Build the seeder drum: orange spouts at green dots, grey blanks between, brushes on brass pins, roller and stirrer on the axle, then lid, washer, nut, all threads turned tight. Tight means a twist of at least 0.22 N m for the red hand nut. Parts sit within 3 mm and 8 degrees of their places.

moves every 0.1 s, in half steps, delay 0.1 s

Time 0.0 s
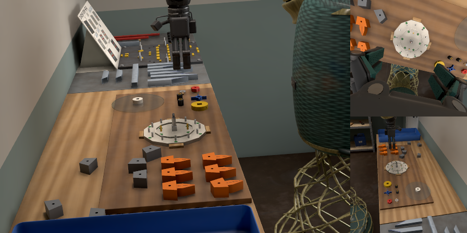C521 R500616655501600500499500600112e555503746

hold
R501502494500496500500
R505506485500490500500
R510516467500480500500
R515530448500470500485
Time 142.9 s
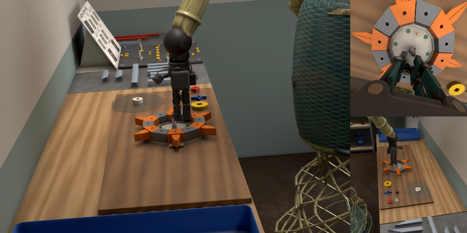C521 R498656656500600500494500600020e559506703

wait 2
R498502502e493502507
R495504503e485504514
R498508502e483506515
R500508500e486506512
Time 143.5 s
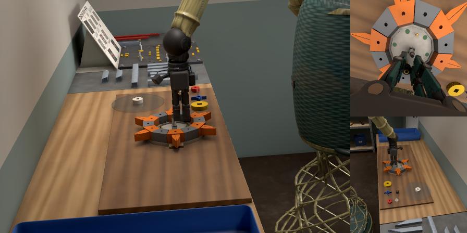C521 R498657657501600500494500600020e557507705

R500510500e489506504
R500510500
R500510500
R500510500
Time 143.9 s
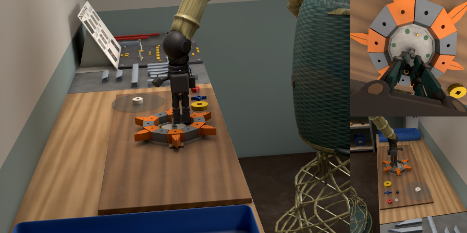C521 R498659657501600500494500600020e555508705

R500510500
R500510500
R500510500
R500510500
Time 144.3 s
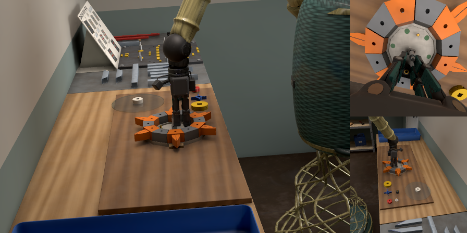C521 R498661657500600500494500600020e554509704

R500510500
R502510500
hold
hold
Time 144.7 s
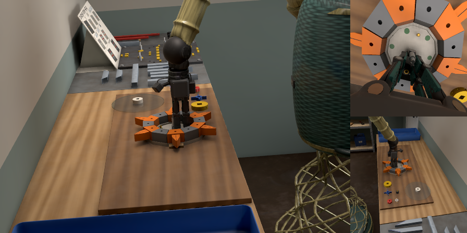C521 R498663657500600500494500600020e553510703

R500500500
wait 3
R500500500500500500510
R500500500500500500508
hold
hold
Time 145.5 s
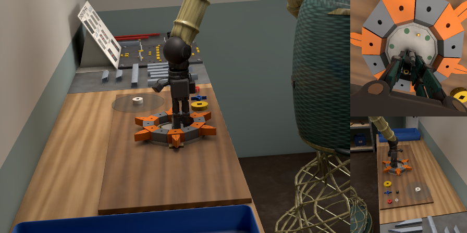C521 R498663657500600500494500600028e553510703

R500496500
R502486498
R502468500
R501444504
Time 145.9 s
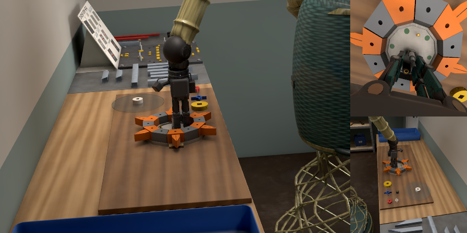C521 R498662657500600500494500600028e554509704

R500426514
R502428533
R502442555500502500514
R502472582
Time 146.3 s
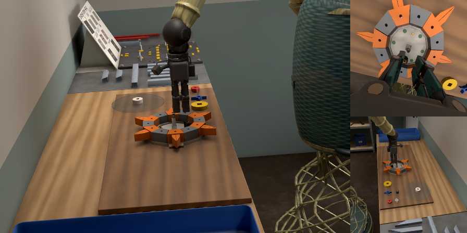C521 R498648660500600500494500600028e562502711

R502498602500502498500
R504518614e499492573
R504524625502502500500e499496573
R506526627502502500500
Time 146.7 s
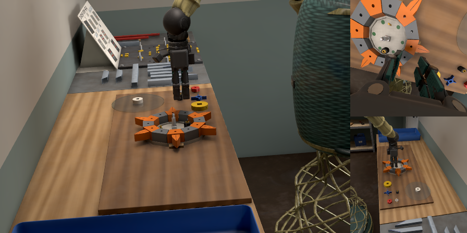C521 R499646681501600499496501600042e565499726

R506526627502504500500
R504526627
R504526625502502500500
R503526618502502500500
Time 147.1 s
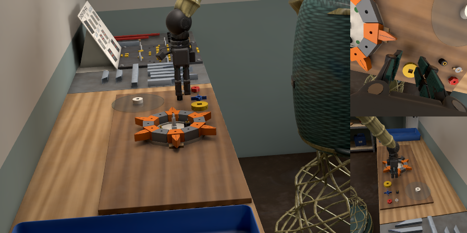C521 R500652708500600499498501600042e565499742

R504526602
R502522580502502500500
R502516557e499508530
R500512533e497504518
